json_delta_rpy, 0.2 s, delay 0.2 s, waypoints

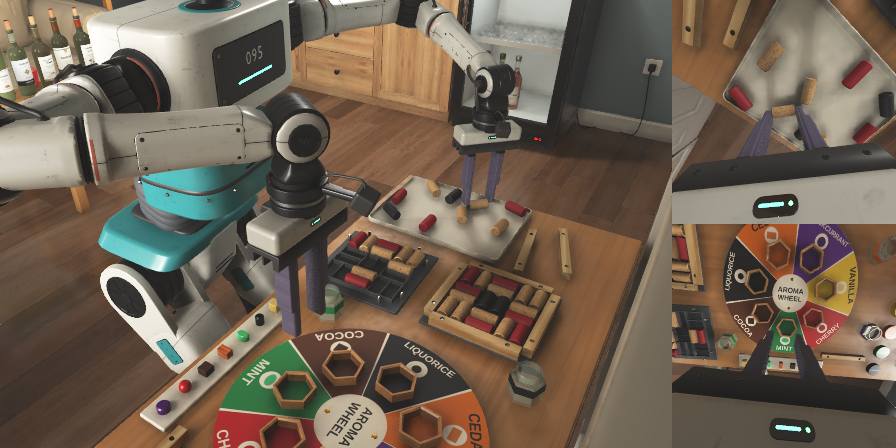R 400 -300 167, 0 0 -100, -17 -99 0, 40. L 480 322 32, 0 0 -100, -78 -62 0, 44. Base. Camera 688 -773 668, -38 75 -55, 89 45 -1

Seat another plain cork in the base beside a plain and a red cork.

{"right": {"position": {"x": 0.4, "y": 0.7, "z": 0.7}}, "left": {"position": {"x": 0.0, "y": 0.0, "z": 20.0}, "rotation": {"roll": 0.5, "pitch": -0.1, "yaw": 0.5}, "grip": 0.29}}
